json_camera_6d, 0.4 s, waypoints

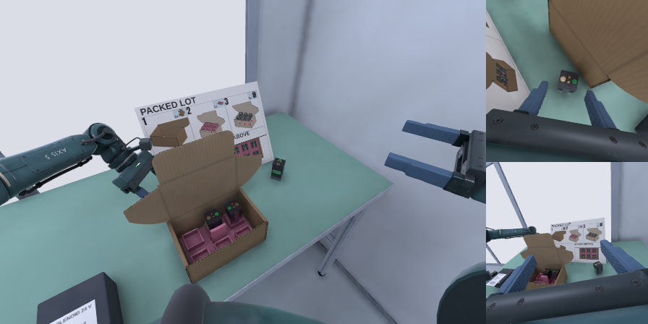R 265 -31 356, -76 -38 52, 64 -51 57, 110. L -218 88 603, 60 68 41, -22 64 -73, 64. Base. Camera 569, 0 -75 -67
{"right": {"position": [0.265, -0.031, 0.356], "rotation": [-0.057, -0.771, -0.634, 0.643, -0.514, 0.567], "gripper": 0.110}, "left": {"position": [-0.218, 0.088, 0.603], "rotation": [0.765, -0.350, -0.541, -0.223, 0.644, -0.732], "gripper": 0.064}, "base": [0.000, 0.000, 0.000]}

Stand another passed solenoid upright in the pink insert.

{"right": {"position": [0.265, -0.031, 0.356], "rotation": [-0.057, -0.771, -0.634, 0.643, -0.514, 0.567], "gripper": 0.110}, "left": {"position": [-0.184, 0.126, 0.626], "rotation": [0.763, -0.346, -0.546, -0.231, 0.643, -0.730], "gripper": 0.064}, "base": [0.000, 0.000, 0.000]}
